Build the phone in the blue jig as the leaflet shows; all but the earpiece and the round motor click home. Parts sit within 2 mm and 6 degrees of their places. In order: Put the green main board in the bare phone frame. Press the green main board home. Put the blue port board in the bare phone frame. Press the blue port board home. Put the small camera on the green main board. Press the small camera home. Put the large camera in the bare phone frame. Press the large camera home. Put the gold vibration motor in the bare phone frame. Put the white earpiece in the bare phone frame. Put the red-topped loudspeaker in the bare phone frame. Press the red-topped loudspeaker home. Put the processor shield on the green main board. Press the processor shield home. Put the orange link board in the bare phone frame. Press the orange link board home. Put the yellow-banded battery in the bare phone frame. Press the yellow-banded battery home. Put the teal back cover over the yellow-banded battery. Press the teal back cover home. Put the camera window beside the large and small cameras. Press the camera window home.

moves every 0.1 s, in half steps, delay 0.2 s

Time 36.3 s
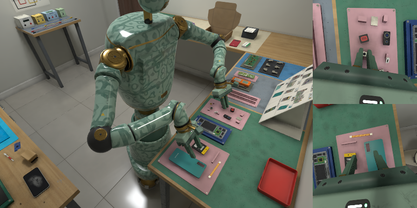C542 R538671360541587471443499418050e451620342 L593685442527588461420498440012e592625534

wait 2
L497482497
L494466489499498498500
L485460467500492500500
L478462442500488500500
L468472420500486500500
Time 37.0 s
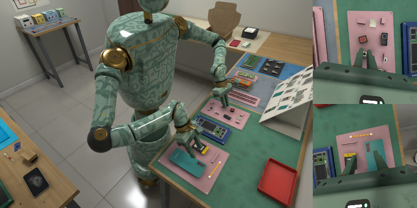C542 R538671360541587471443499418050e451620342 L593682441528588461420498439012e592624533

L463484409500486500500
L459494402500486500500
L460502406500486500500
L464508415500486500500
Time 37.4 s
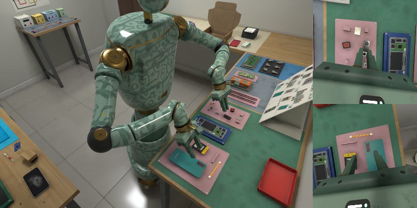C542 R538671360541587471443499418050e451620342 L586676426531588464427498432012e594628514

L468512429500486500500
L477514445499486498500
L484512463499488498500
L492506484498492501500
